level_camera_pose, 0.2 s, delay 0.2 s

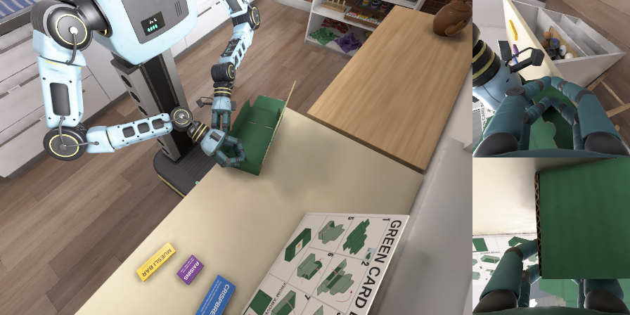R -21 638 384, 79 46 -41, 49 -5 87, 2, tips 18 -6 129, 19 12 128, -19 10 127, -19 1 127. L -87 653 495, -7 56 -83, 5 83 56, 0, tips 18 6 132, 19 -6 132, -19 -6 132, -19 7 131. Base. Camera 1443, -4 85 53, 100 5 0
R495659346579546459549495587002t500500500i500500500m500500500r500500500 L478663374493556417505583556000t500500500i500500500m500500500r500500500 B500500500

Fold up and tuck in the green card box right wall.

R494663346577549459549495587000t500527482i500467477m500467477r500529474 L480663373493556417505583556000t500497498i500506497m500505497r500494498
